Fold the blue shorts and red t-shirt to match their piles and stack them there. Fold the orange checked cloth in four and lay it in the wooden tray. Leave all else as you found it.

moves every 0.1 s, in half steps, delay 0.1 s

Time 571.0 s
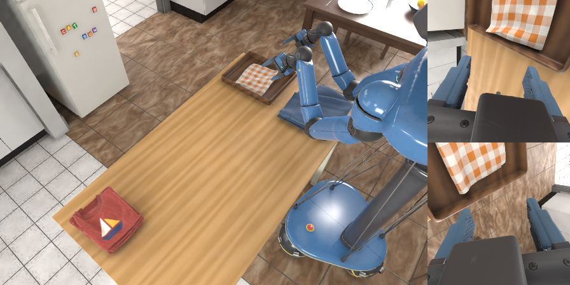C553 R592757588448575542442433547071e662767519 L561759546448574542558567454070e606765461

R500458500e500462500 L500460498e500460500
R500450498e498458502 L500452498e497456504
R500448498e497456504 L500448498e497454506
R500454500e500458502 L500454500e500456502
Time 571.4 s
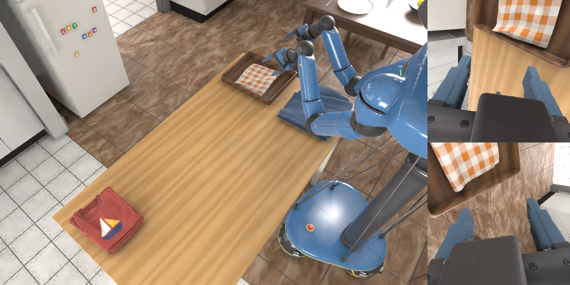C553 R592748588448574542442433547071e662759520 L561751546448574542558567454070e606757461

R500458500e500460500 L500458500e500458502
R500462500e502462498 L500462500e500460500
R500460500e502462498 L500460500e500460500
R500462498e502462498 L500460500e500460500
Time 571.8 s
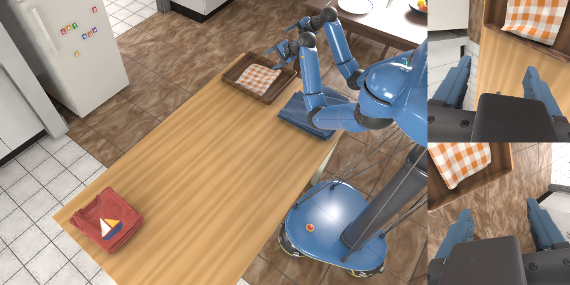C553 R592738588448574542442433547071e661749520 L561741546448574542558567454070e606748461

R500458498e500462500 L500458498e500460502
R500460500e500462500 L500462498e500462500
R500462500e502462498 L500464500e500462500
R500468500e505464497 L500468500e500462498
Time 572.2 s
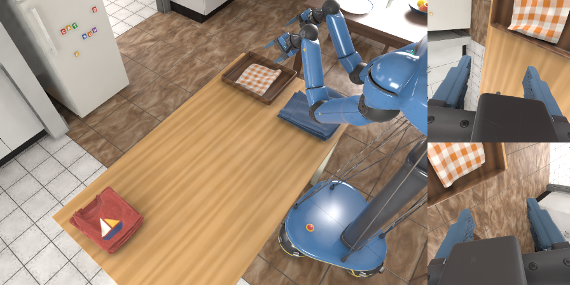C553 R592729588448574542442433547071e661740520 L561732546448574542558567454070e606739461

R500478500e507472493 L500476500e501468494
R502490500
hold
hold
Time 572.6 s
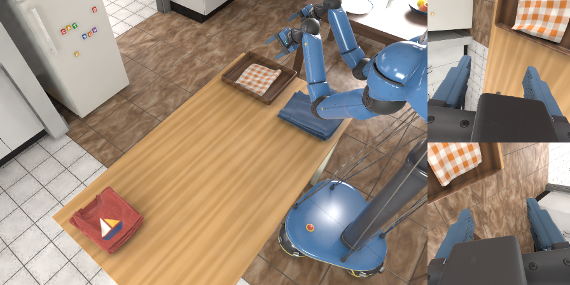C553 R592725588448574542442433547071e662734519 L561727546448574543558567454070e606733460

L500496500
hold
hold
R500498498
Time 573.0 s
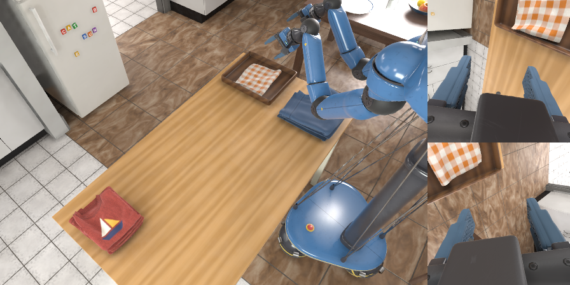C553 R592725588448575542442433547071e662734519 L561727546448574542558567454070e606733461

hold
hold
hold
hold
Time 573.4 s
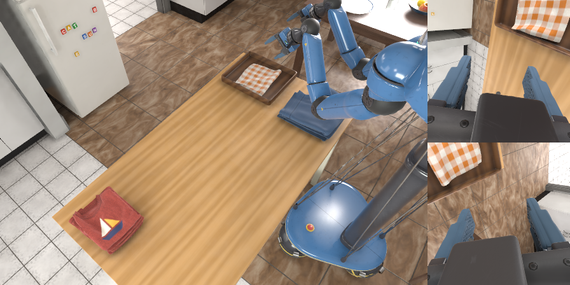C553 R592725588448575542442433547071e662734519 L561727546448574542558567454070e606733461

hold
hold
hold
hold
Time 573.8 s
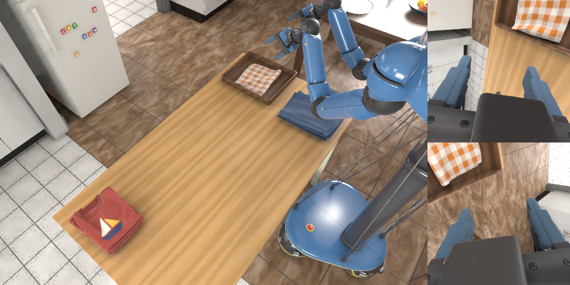C553 R592725588448575542442433547071e662734519 L561727546448574542558567454070e606733461

done
